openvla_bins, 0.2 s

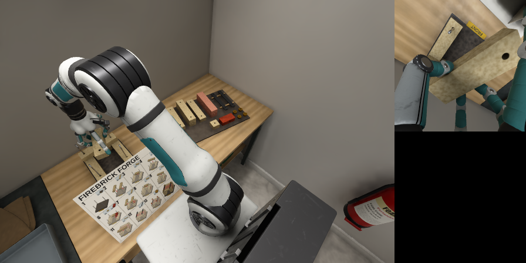R -448 29 792, 1 61 80, -89 37 -27, 47, tips 0 -30 146, 112 -36 129, 18 27 146, -18 27 146, -111 -36 130. Base. Camera 900, 0 -61 -79

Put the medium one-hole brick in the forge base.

95 136 114 128 111 105 52 128 128 128 128 128 128 128 128 128 128 128 128 128 128 128 128 128 128
